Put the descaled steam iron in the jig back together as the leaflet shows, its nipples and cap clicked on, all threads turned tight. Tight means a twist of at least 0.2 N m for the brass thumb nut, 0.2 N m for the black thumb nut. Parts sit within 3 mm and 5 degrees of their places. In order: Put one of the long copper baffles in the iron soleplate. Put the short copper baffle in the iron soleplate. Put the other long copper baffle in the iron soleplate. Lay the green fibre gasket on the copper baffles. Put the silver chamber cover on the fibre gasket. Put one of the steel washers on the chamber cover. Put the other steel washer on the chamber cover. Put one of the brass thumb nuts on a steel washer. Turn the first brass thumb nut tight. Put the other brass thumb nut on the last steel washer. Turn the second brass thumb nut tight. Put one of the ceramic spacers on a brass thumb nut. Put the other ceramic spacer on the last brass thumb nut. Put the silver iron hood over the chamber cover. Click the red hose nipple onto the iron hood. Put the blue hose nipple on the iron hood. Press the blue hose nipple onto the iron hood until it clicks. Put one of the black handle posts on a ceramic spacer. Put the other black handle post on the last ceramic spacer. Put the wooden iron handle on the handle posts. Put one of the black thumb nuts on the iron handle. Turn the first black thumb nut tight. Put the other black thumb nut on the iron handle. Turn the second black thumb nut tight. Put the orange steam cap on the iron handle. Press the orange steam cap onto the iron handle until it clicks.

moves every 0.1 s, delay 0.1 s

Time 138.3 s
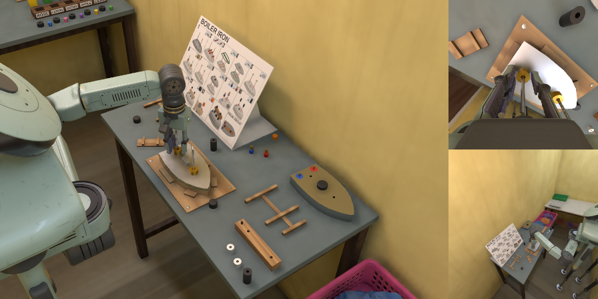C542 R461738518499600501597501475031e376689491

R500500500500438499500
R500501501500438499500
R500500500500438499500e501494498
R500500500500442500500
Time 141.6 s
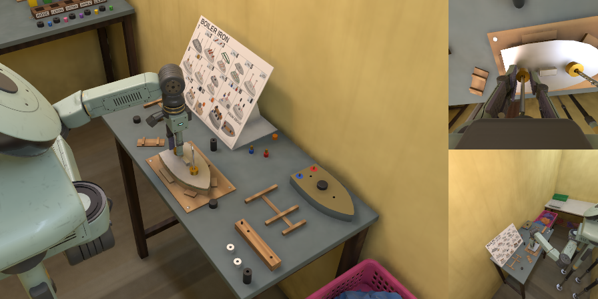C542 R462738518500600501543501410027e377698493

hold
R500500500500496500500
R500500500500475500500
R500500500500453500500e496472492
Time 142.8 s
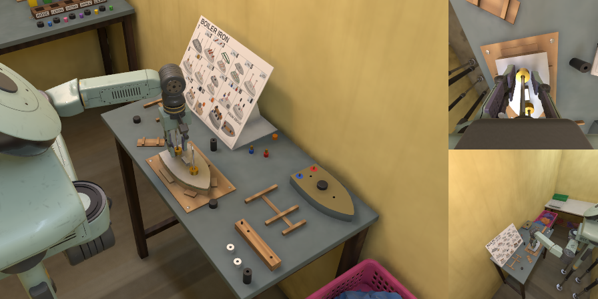C542 R462738518499600500581500559031e377681488

R500500500501462500500e499494497
R499500500500484500500
hold
hold
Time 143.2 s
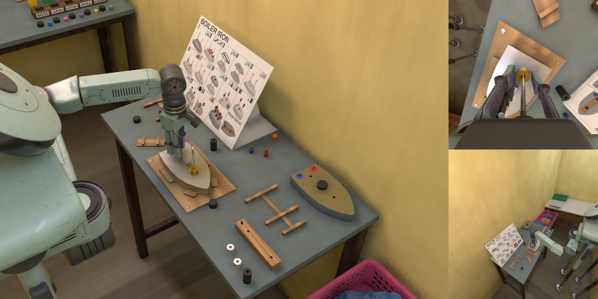C542 R462738518499600500547500588031e377679488

R500500500500501500492
hold
hold
hold
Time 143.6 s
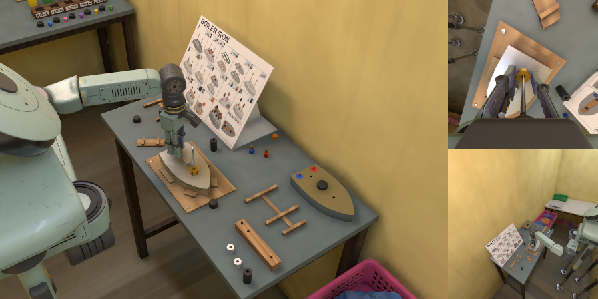C542 R462738518500600500548500588026e377679488

R500500500500500500496
hold
R500500500500504500500
R500500500500524500500
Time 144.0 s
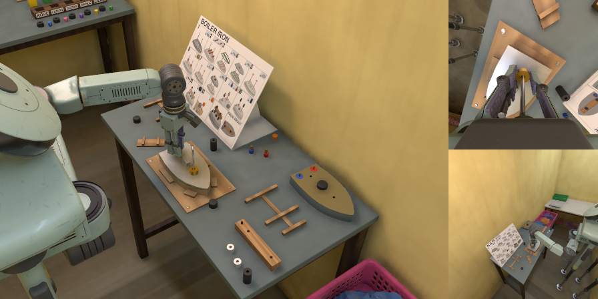C542 R462738518499600500548500588025e377679488

R500500500500547500500
R500500500500560500500
R500500500500562500500
R500500500500561501500
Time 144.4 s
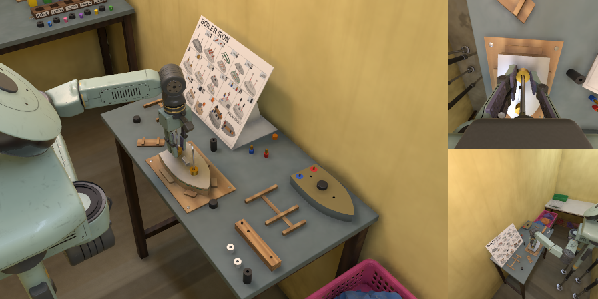C542 R462738518500600501587500550025e376685489

R500500500500562501500
R500500500500562501500
R500500500500561501500
R500500500500561501500
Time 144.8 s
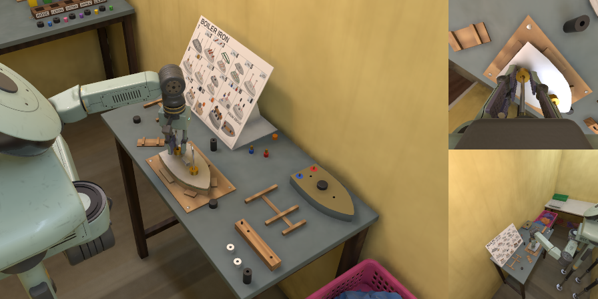C542 R462738518500600501594500465025e376692492

R500500500500558501500
R500500500500538500500
R500500501500516500500
hold
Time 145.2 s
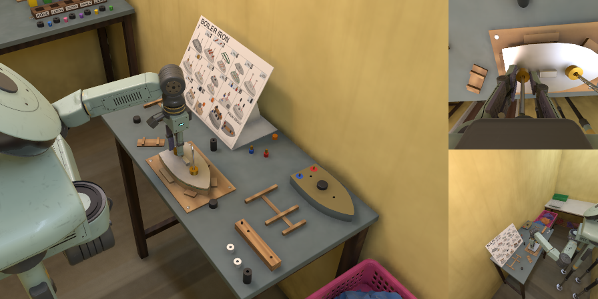C542 R462738518500600501544501410025e377697493

hold
R500500501500500500510
R500500501500500500506
R500500500
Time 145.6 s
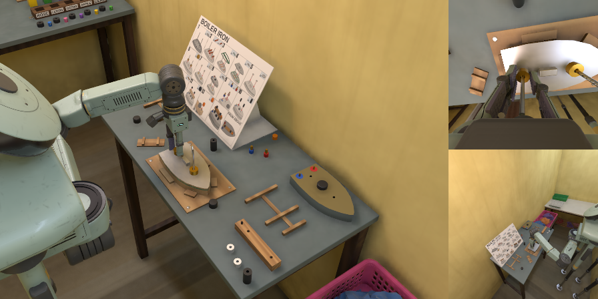C542 R462738518500600500543501410027e377697493

hold
R500500499500495500500
R500500500500475500500
R500500500500453500500
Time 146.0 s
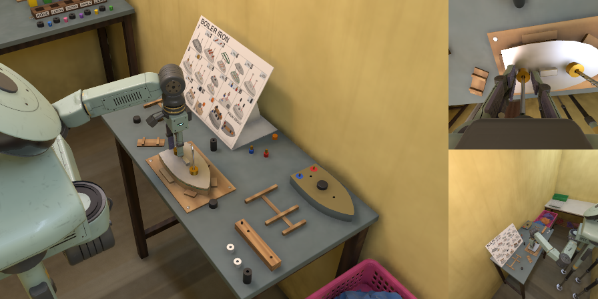C542 R462738518500600500545501411031e377697493

R500500500500441500500
R500500500500438499500e497482494
R500500500501438499500
R500499500501438500500
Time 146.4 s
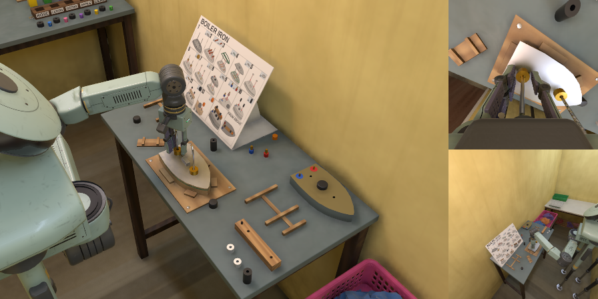C542 R462738518500600500594500465031e377692492

R500500500500439500500
R500500501500439499500
R500500500500439499500
R500499500500442499500
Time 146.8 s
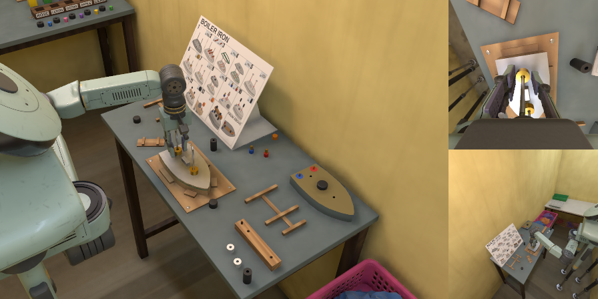C542 R462738518499600501587500550031e376685489

R500499500500462500500
R499500501500485500500
hold
R500500500
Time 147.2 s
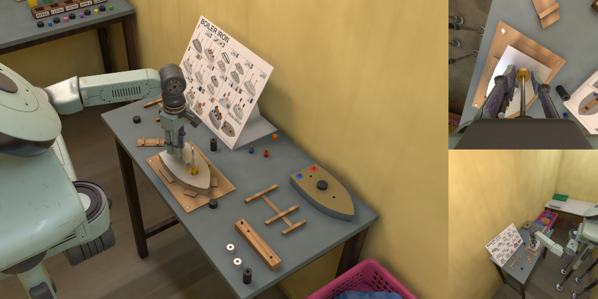C542 R462738518499600500548500588031e377680488

R500500499500500500492
hold
R500500500
hold
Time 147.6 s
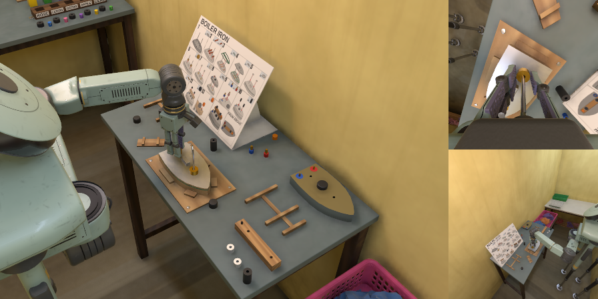C542 R462738518500600500547500588025e377680488

R500500500500504500496
R500500500500525500500
R500500500500547500500
R500500500500559500500
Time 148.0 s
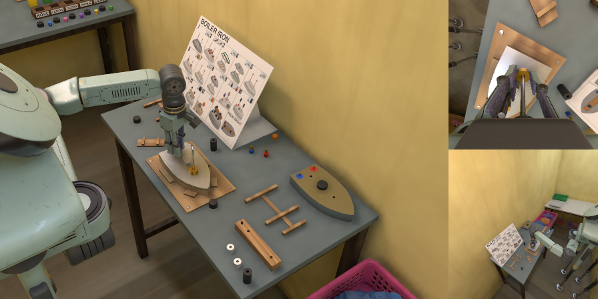C542 R462738518500600501559500581025e376681488

R500500500500561501500
R500500500500562501500
R500500500500562501500
R500500500500563501500
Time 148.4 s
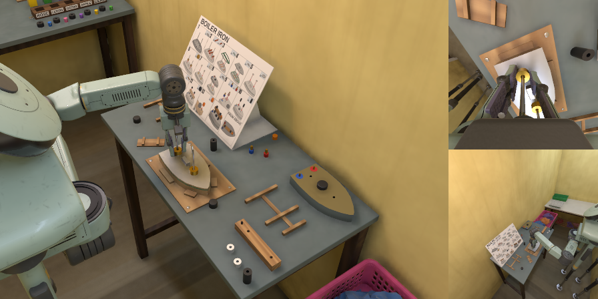C542 R462738518500600501599500510025e376689491

R500500500499563501500
R500500501499563501500e502512504
R500500501500558500500
R500500501500537500500
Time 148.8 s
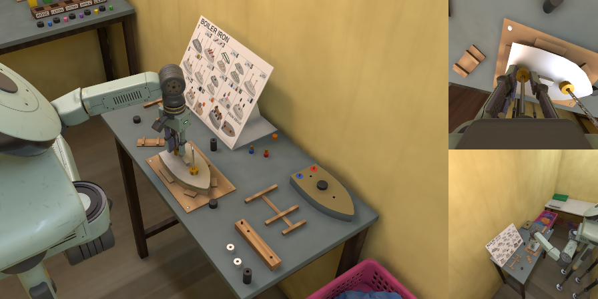C542 R462738518499600500563500422025e377696493

R500500501500516500500
hold
hold
R500500501501499500510
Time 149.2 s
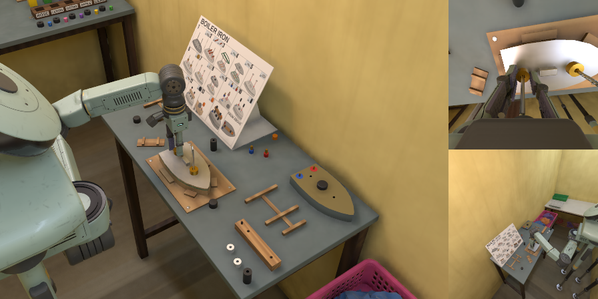C542 R461738518499600500543500410025e377697493

R500500501501499500506
hold
hold
R501500499500496500500
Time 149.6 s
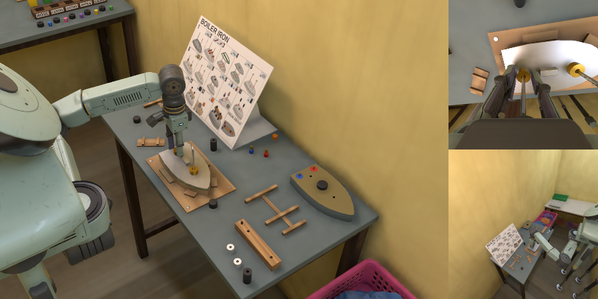C542 R461738518499600501543501410031e377697493

R501500499500476499500
R500500500500453499500
R500500501500441500500
R500500500500438500500
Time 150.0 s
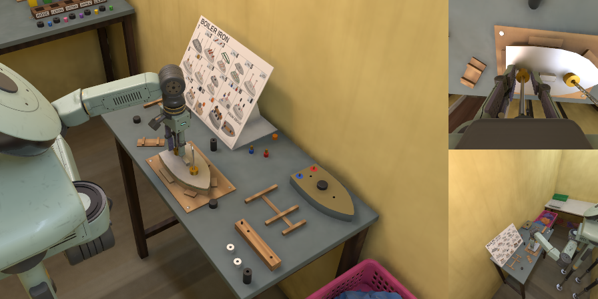C542 R462738518500600501570501428031e377695493

R500500500500438499500
R499500500500437499500e498483494
R500499500500438499500
R500500500500438500500
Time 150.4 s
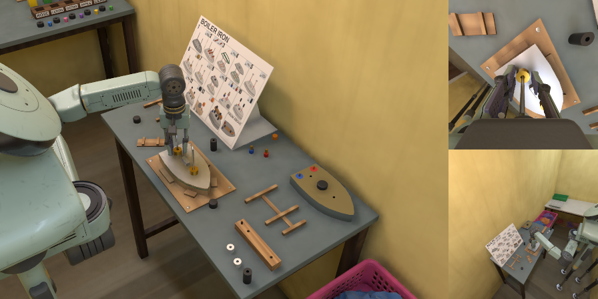C542 R462738518500600500600500508031e376689491

R500500500500439500500
R500500501500442500500
R500499500500461499500
hold
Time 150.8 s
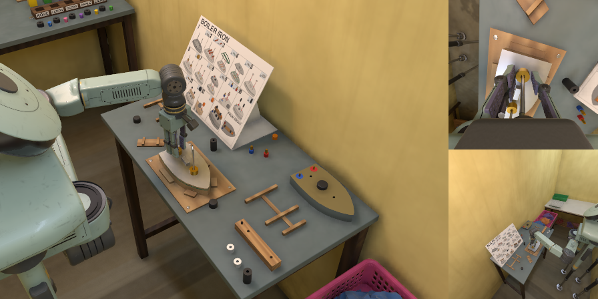C542 R462738518499600500559500581031e377682489

R500500500500498500500
hold
R500500500500500500492
R500500500
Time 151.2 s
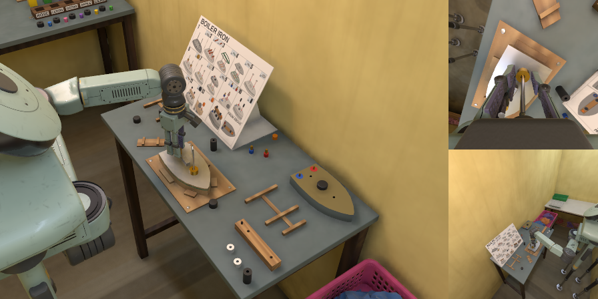C542 R462738518500600500547500588031e377681488

hold
hold
hold
R500500500501500500497
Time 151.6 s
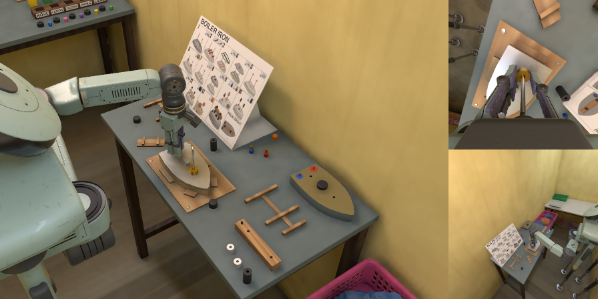C542 R462738518500600500547500588025e377681488

R500500500501504500497
R500500500500525500500
R500500500500547500500
R500500500500559501500
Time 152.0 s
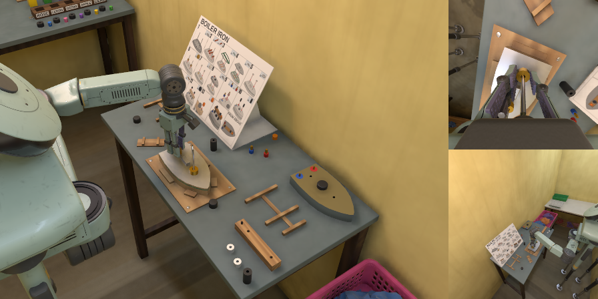C542 R462738518500600501574500568025e376684489

R500500500500561501500
R500500501500563501500e500515505
R500500501499562500500
R500500501499562500500
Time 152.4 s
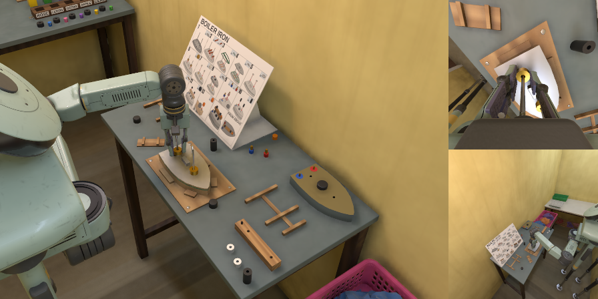C542 R461738518500600500599500487025e376691491

R501500501500562500500
R501500500500563500500
R501500501500559500500
R500500501500537500500
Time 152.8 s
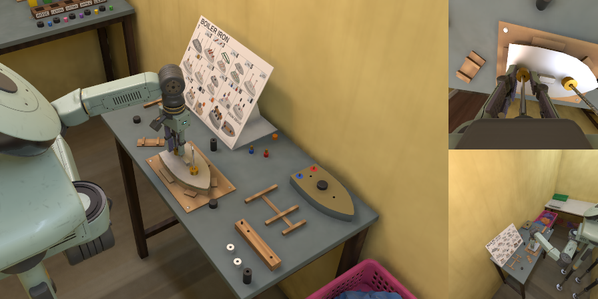C542 R461738518500600500555500417025e377697493

R501500500501516500500
hold
hold
R501500501500499500506
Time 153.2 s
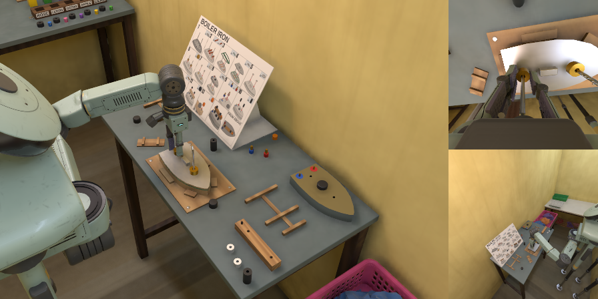C542 R461738518500600500543501409025e377698493

hold
hold
hold
R500500499500496500500
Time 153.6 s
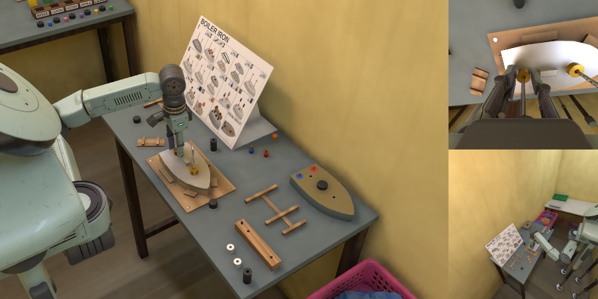C542 R462738518500600500543501410031e377698493

R500500499500476500500
R500500500500453500500
R500500501501440500500
R500500500501437499500e496483494
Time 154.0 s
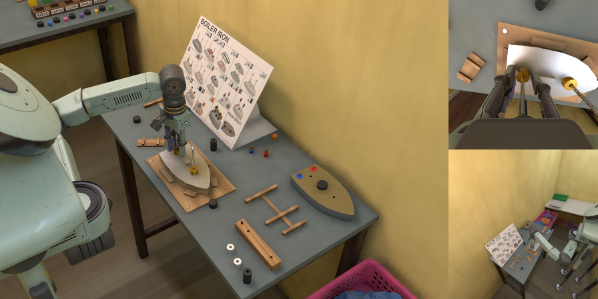C542 R462738518499600501583501445031e377694493

R500500500500437499500
R499500500500438499500
R500500500500438500500
R500500500500438500500
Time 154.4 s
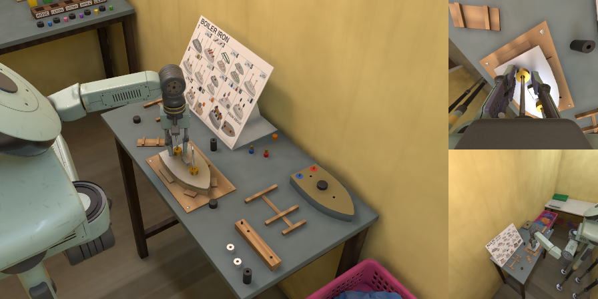C542 R462739518499600501598500519031e376689491

R500499500500438499500
R500500501501442499500
R500500500500463500500
R500500500500486500500
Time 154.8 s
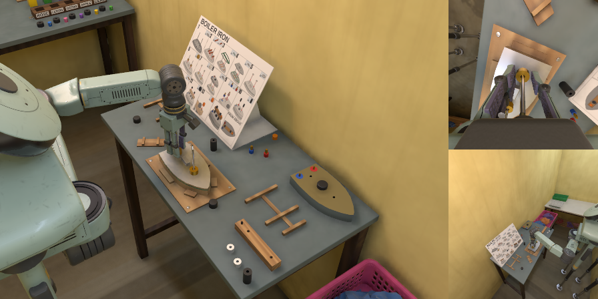C542 R462739518499600501552500585031e377682489

hold
hold
R500500500500500500492
hold
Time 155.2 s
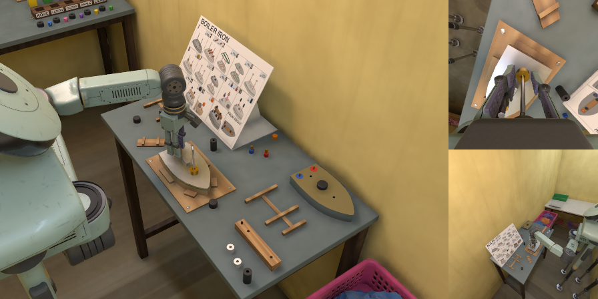C542 R462738518500600501548500588031e377681488

hold
hold
R500500501500504500500
R500500501500525500496
